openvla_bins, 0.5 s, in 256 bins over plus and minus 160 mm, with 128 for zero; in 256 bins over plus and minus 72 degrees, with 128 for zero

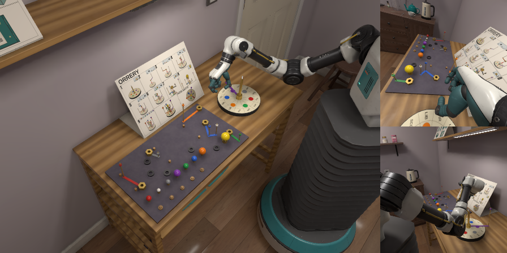R 146 -165 1434, 17 87 47, -89 34 -31, 23, tips 17 21 106, 17 73 108, 6 44 74, -10 40 66, -22 39 59. Base. Camera 1902, 0 -67 -75

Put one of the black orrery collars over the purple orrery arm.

128 128 128 128 128 128 60 128 128 128 128 128 128 128 128 128 128 128 128 128 128 128 167 143 133
